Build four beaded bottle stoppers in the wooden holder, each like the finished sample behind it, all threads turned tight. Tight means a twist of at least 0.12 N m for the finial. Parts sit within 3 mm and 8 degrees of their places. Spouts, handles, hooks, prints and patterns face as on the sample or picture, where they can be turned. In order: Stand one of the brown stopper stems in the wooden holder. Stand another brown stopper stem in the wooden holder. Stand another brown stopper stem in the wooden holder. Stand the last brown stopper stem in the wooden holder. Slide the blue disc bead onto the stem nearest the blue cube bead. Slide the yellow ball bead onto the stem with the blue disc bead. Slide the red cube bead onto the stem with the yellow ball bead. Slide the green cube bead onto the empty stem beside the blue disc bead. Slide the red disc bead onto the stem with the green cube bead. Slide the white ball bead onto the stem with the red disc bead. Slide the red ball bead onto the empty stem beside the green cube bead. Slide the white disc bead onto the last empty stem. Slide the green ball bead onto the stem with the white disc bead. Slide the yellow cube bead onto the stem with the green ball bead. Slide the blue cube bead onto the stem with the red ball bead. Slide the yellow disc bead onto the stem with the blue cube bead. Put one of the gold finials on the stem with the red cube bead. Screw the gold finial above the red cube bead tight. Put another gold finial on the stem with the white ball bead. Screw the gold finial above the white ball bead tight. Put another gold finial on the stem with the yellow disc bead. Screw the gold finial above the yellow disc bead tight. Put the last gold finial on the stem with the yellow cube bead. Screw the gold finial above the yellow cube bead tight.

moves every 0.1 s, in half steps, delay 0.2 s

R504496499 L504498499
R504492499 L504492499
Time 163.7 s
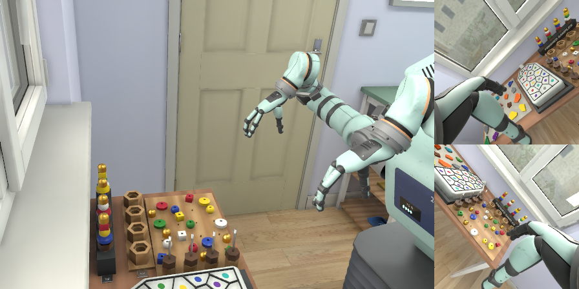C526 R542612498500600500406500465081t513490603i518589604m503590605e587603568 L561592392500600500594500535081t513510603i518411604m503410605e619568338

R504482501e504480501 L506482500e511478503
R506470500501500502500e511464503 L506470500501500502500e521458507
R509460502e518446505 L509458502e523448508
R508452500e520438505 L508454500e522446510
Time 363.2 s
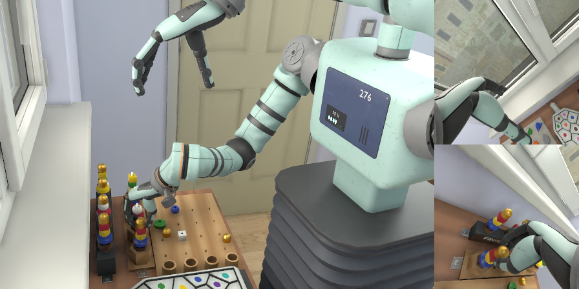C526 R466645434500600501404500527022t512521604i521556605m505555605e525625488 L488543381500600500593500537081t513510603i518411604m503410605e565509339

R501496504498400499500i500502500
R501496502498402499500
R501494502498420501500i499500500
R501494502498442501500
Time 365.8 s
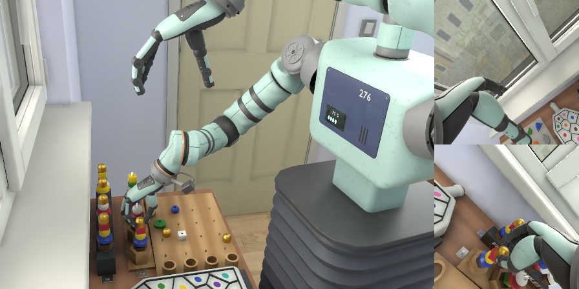C526 R466645435501600500401501486014t511527604i520552605m505554605e516619506 L488543382500600500593500537081t513510603i518411604m503410605e565509339

R504498499502554501500t505519493e529508427
R504498501502530499500
Rt506518493i498492497
Rm500489495
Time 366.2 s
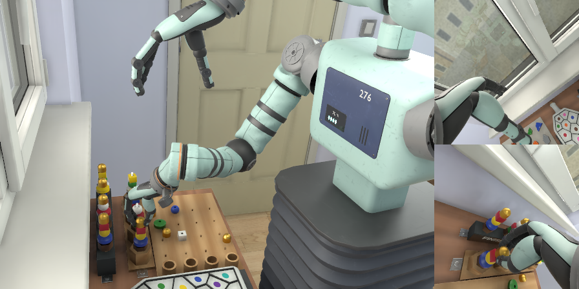C526 R466645435500600500408500540013t510527604i520552605m504554605e526625485 L488543381500600500593500537081t513510603i518411604m503410605e565509339

Rt506517494
Rt505513496i499494498m500492497
Rt501505499i500498500m500497499
R501498502500498500500t500499500i500501500m500501500
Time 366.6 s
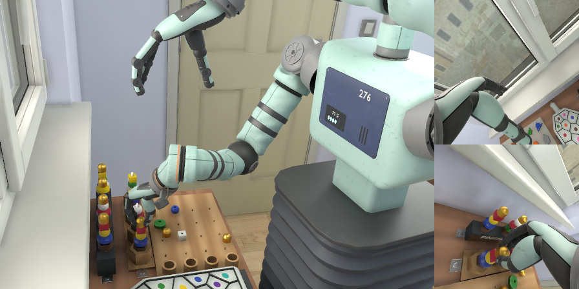C526 R467644435501600500410500544014t511527604i520552604m504554605e526625484 L488543382500600500593500537081t513510603i518411604m503410605e565509339

R501498502500492500500t500499500i500501500
R502498501500486500500t500498500i500502500m500502500
R502498501498468501500t500498500i500502500m500502500
R501498502498446501500t500496500i500504500m500504500
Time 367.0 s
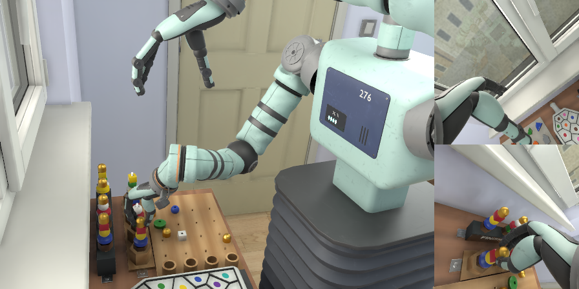C526 R466644435501600501409500541017t510525604i520553605m504555605e526625485 L488543381500600500593500537081t513510603i518411604m503410605e565509339

R501498502500422500500t500497500e445466605
R501496504499402498500t501497500m500501500
R501496504499394498500t502498500i500502500m501500500
R503496503498392499500
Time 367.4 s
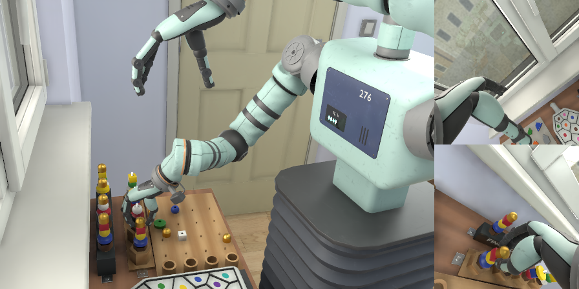C526 R466645434500600501400500503024t510522604i520557605m504559605e518621500 L488543381500600500593500537081t513510603i518411604m503410605e565509339

R502496501498390499500t502499501
R500494500498390499500
R498494501498392499500
R498494501498392499500e467458493
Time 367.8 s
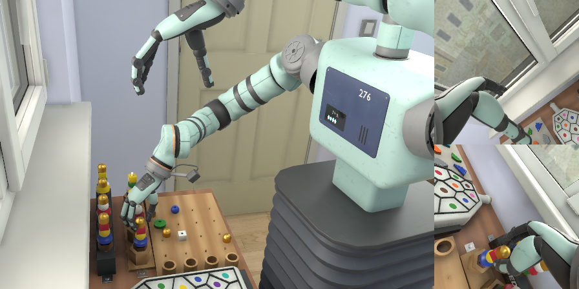C526 R467645435500600502430501429026t512520604i520558605m505559605e508608520 L488543382500600500593500537081t513510603i518411604m503410605e565509339

R498494501498392499500
R499494498498392499500
R501494498499392498500
R501494498499396498500
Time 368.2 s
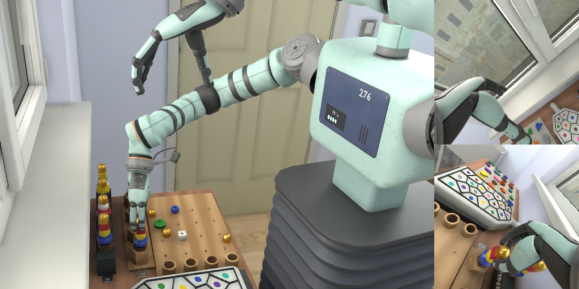C526 R466645436500600501515501401027t513519605i520558605m505559605e499597517 L488543382500600500593500537081t513510603i518411604m503410605e565509339

R501494498500416500500
R501494498500440500500
R502494501500466500500
R504496501
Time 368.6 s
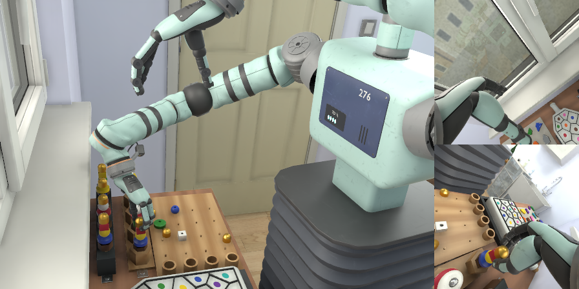C526 R466645435500600500571500430027t513519605i520559605m505559605e494593504 L488543382500600500593500537081t513510603i518411604m503410605e565509339

hold
hold
Rt500504500i500499501m500497500
Rt500506500i500496501m500495500
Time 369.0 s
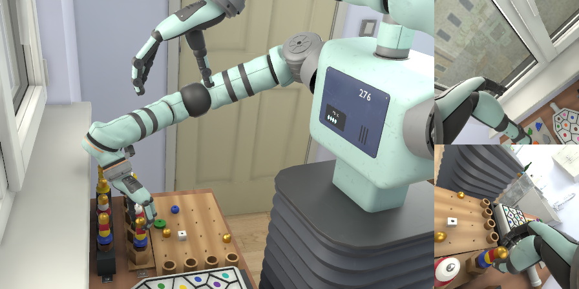C526 R466644435500600500581500441027t513519605i520559605m505559605e493592500 L488543382500600500593500537081t513510603i518411604m503410605e565509339

Rt500506500m500495500
Rt500505500i499494500m500495500
Rt501510497i499494498m500495498
Rt502520493i498490497m500491496
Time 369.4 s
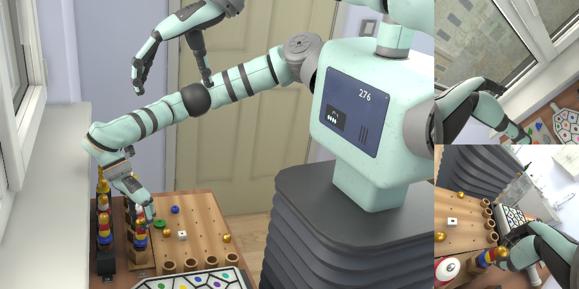C526 R466644435500600500581500441019t513524605i521556606m505555605e493592500 L488543382500600500593500537081t513510603i518411604m503410605e565509339

R502496501500502500500t502522491i498490496m500491495
R502496501500512500500t502519493m500492497
R502496501500524500500m499491496
R502496499500540500500i499489497
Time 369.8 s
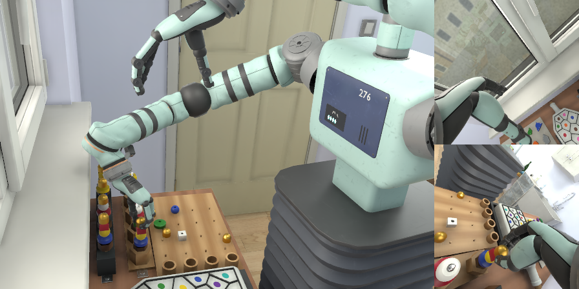C526 R466645435500600500580500439014t512527604i520554605m506553605e493592501 L488543382500600500593500537081t513510603i518411604m503410605e565509339

R502498501500554500500t504519493i499490497
R502496501501570502500
R502496501501580502500t507518494
R502498501500584500500t508517494i498492497e527518557
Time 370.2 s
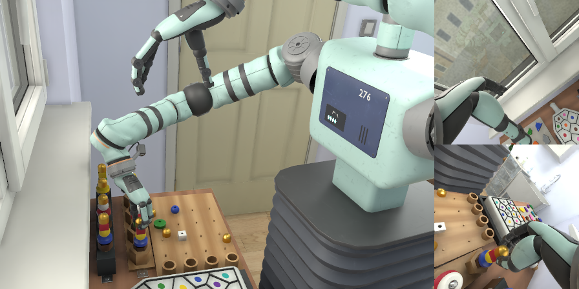C526 R466645435501600500560500420014t509527604i521553605m505553605e495594508 L488543382500600500593500537081t513510603i518411604m503410605e565509339

R502498501500586500500t508516495i498493498m500491497
R502498499498586501500
R504498499498582501500t508513496i498496499m500492497e521518523
R504498499500568500500t509514496i498496499
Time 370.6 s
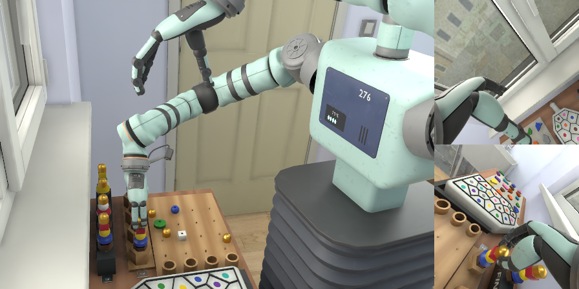C526 R466645435500600501501501400014t509527604i521552605m505554605e500597521 L488543382500600500593500537081t513510603i518411604m503410605e565509339

R500498500500552500500
R500496500500528500500t510513496m499490496
hold
hold
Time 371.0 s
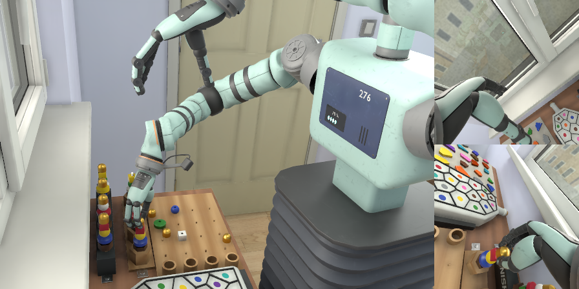C526 R466645435501600500450500413014t508527604i520551605m505555606e504601524 L488543382500600500593500537081t513510603i518411604m503410605e565509339

Rt508510497i499498499m500493497
Rt503503499i500499499m500497499
Rt500499500i500501500m500501500
Rt500499500i500502500m500501500
R502496501500500500500t501498500i500503500m500502500
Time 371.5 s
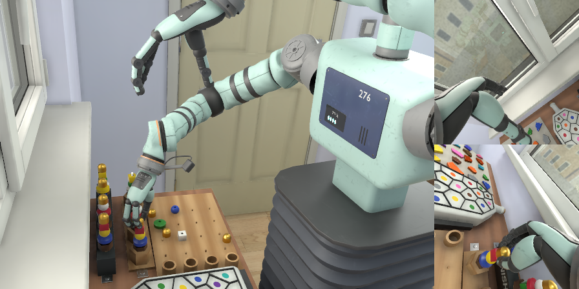C526 R466645435501600500449501414015t508526604i520551605m505556606e504601524 L488543382500600500593500537081t513510603i518411604m503410605e565509339

R502496501500498500500t501498500i500503500m500502500
R502498499t501495500i500506500m500504499
Rt502496500
Rt503497501i500504501m500501500
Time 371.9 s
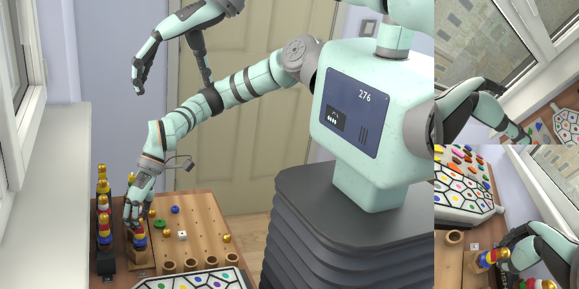C526 R466644435501600500450501414020t508524604i520554605m505558606e504601524 L488543382500600500593500537081t513510603i518411604m503410605e565509339

Rt503499500m500499500
hold
Rt502500500
Rt501503500i500496500m500497500
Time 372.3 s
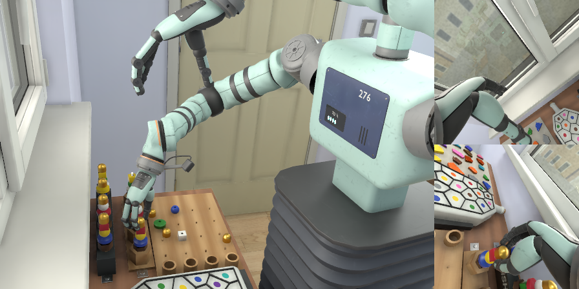C526 R466645435501600500450501414027t512520604i520559606m505560605e504601524 L488543382500600500593500537081t513510603i518411604m503410605e565509339

Rt501504500i500494500m501495500
Rt500504500i500494500
Rt500504500i500495500m500495500
Rt500501500m500496500
Rt501513496i498492497m499494497
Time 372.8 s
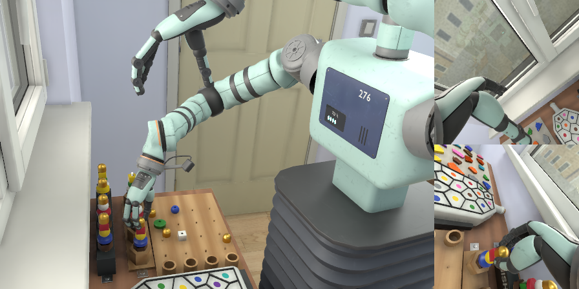C526 R466645435501600500450501414018t513523604i521553606m505554605e504601524 L488543382500600500593500537081t513510603i518411604m503410605e565509339

Rt503526489i497486494m499489494
Rt504531486i497484493m499487493
R502496499500502500500t503525489i498488495m500489495
R502496499501516502500t502518494i499491497m500492497
R502496501501536502500t502517494
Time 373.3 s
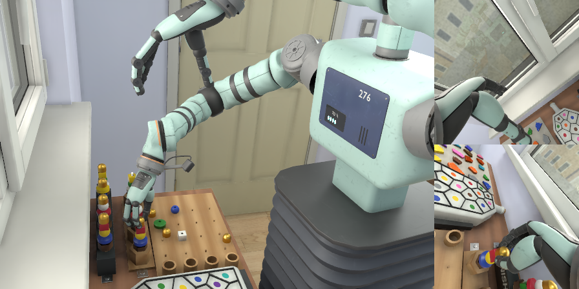C526 R466645435501600500449501414013t513526604i520551605m505553604e504601524 L488543382500600500593500537081t513510603i518411604m503410605e565509339

R504496501500556500500t502516495i499492497m500493497
R504498499500570500500t502514495
R502498499501568502500t504515495
R502496499501554502500t506516495m499491496
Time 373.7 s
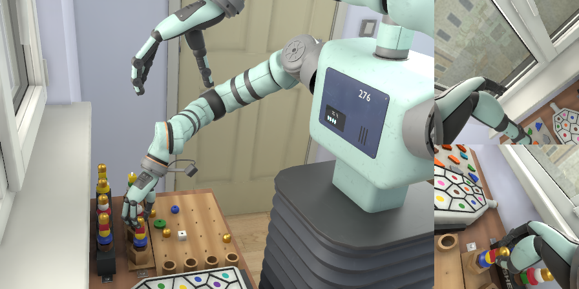C526 R466645435501600500429501429014t511526604i521551605m505554605e506605522 L488543382500600500593500537081t513510603i518411604m503410605e565509339

R502496499500532500500t508518494i498493498m499489496
Rt509519493m499488495
Rt510519493
hold
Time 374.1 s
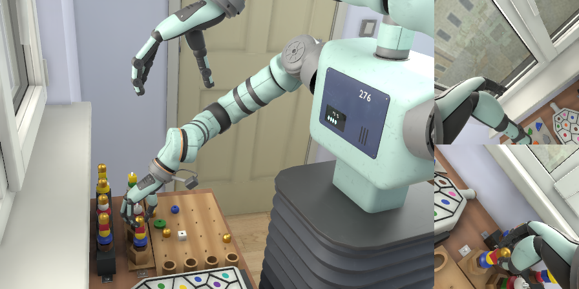C526 R466645435500600500408500462013t508526603i520548604m506555605e509611515 L488543381500600500593500537081t513510603i518411604m503410605e565509339

Rt508514495i499496498m498491496
Rt503505499i500499499m499497499
Rt500499500i500501500m500501500
Rt500499500i500501500
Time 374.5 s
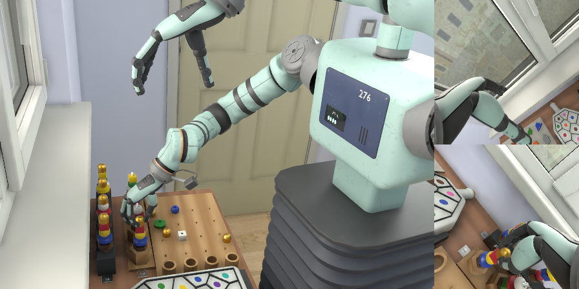C526 R466645435500600500407500462014t508526603i520549604m506556605e509611515 L488543382500600500593500537081t513510603i518411604m503410605e565509339

Rt500498500i500502500m500502500
Rt501498500i500503500m500502500
R502498499t502494501i500508501m500506500
Rt503491501i500512501m500508500
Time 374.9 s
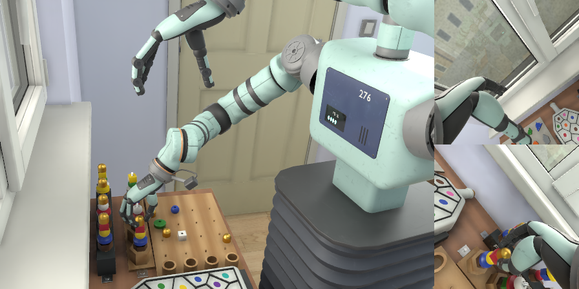C526 R466645435500600500407500463018t507524603i520551604m506558605e509611515 L488543382500600500593500537081t513510603i518411604m503410605e565509339

Rt504493501m499505500
hold
Rt503498500i500503500m499499500
hold
